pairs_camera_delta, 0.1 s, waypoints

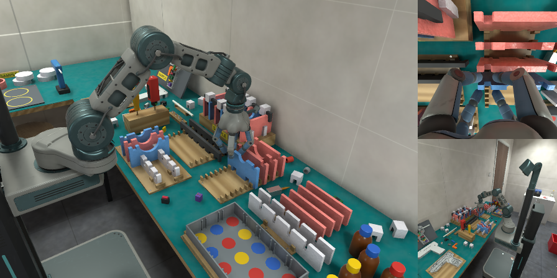R 84 39 1097, -1 85 53, -20 51 -84, 36, tips 0 -28 158, 28 0 158, 0 28 157, -28 0 157. Base. Camera 699, 1 -85 -53

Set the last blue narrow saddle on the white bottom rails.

position x=+0 y=+0 z=+0 grip=-9 thumb thumb_x=+0 thumb_y=+5 thumb_z=+0 index index_x=-5 index_y=+0 index_z=+0 middle middle_x=+0 middle_y=-4 middle_z=+0 ring ring_x=+4 ring_y=+0 ring_z=+0 | base forward=+0 left=+0 turn_left=+0.0
